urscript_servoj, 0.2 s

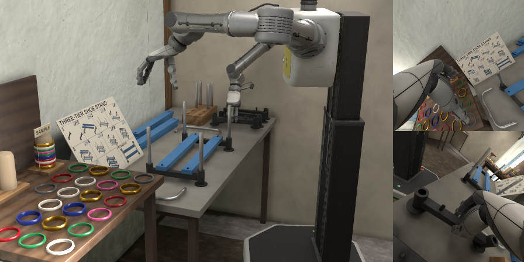R joints -5 85 -36 98 126 -46 -100, 318 -532 56, 1 -1 -100, 19 98 0, 17, tips 16 33 134, 26 66 136, 7 66 135, -11 44 64. L joints 72 90 -67 109 -97 50 -151, 595 320 434, 7 -2 -100, -97 25 -7, 104, tips 9 10 133, 25 -112 135, 6 -113 135, -11 -113 131. Torso joints 742. Base. Camera 355 2009 809, 6 -95 -31, -100 -7 0
servoj([-0.0872, 1.4777, -0.6290, 1.7147, 2.1966, -0.7961, -1.7539]) # right
rq_move(214) # right
set_thumb([0.016, 0.033, 0.134]) # right
set_index([0.026, 0.066, 0.136]) # right
set_middle([0.007, 0.066, 0.135]) # right
set_ring([-0.011, 0.044, 0.064]) # right
servoj([1.2618, 1.5690, -1.1659, 1.9074, -1.6974, 0.8722, -2.6413]) # left
rq_move(0) # left
set_thumb([0.009, 0.010, 0.133]) # left
set_index([0.025, -0.112, 0.135]) # left
set_middle([0.006, -0.113, 0.135]) # left
set_ring([-0.011, -0.113, 0.131]) # left
set_torso([0.742])
set_base([0.000, 0.000, 0.0000])

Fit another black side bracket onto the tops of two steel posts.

servoj([-0.0930, 1.4907, -0.6210, 1.7253, 2.2069, -0.7977, -1.7521]) # right
rq_move(251) # right
set_thumb([0.017, 0.056, 0.126]) # right
set_index([0.024, 0.053, 0.131]) # right
set_middle([0.007, 0.057, 0.131]) # right
set_ring([-0.011, 0.045, 0.061]) # right
